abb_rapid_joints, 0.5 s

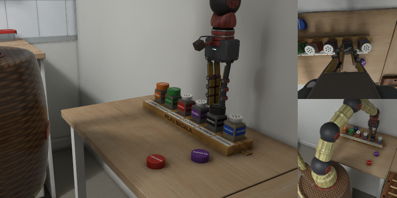R joints -9 36 33 72 0 38 -12, 676 107 121, 1 0 -100, 37 -93 0, 22. Torso joints 322. Base. Camera 325 -761 416, 16 94 -31, 99 -16 1
MoveAbsJ [-9.4,35.7,32.8,72.4,0.0,38.4,-12.2], vmax, fine, tool0;
g_MoveTo 21.8;
Set_torso [322.2];
Set_base [0.0,0.0,0.0];

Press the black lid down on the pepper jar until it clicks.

MoveAbsJ [-9.4,38.4,33.0,70.7,0.0,37.4,-12.2], vmax, fine, tool0;
Set_base [0.1,0.0,0.0];
